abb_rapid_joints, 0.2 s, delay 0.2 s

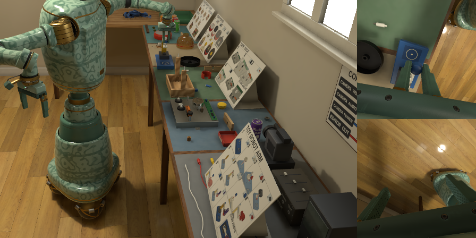R joints 107 132 -90 107 -137 123 -137, 126 -638 248, 1 1 -100, -94 35 0, 110. L joints 75 87 -73 98 121 -106 -22, 392 527 208, -2 2 -100, -92 -39 1, 21. Torso joints 346. Base. Camera 907 -1808 982, -15 86 -50, 98 20 6
T_ROB_R: MoveAbsJ [107.1,131.6,-90.1,107.4,-136.8,123.4,-137.0], vmax, fine, tool0;
T_ROB_R: g_MoveTo 110.0;
T_ROB_L: MoveAbsJ [75.2,86.5,-72.7,98.2,120.7,-105.8,-22.2], vmax, fine, tool0;
T_ROB_L: g_MoveTo 20.7;
Set_torso [345.6];
Set_base [0.0,0.0,0.0];

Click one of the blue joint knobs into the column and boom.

T_ROB_R: MoveAbsJ [107.1,131.5,-90.2,107.4,-136.8,123.4,-137.0], vmax, fine, tool0;
T_ROB_L: MoveAbsJ [72.8,90.9,-71.2,81.3,122.0,-103.7,-47.2], vmax, fine, tool0;
T_ROB_L: g_MoveTo 12.2;
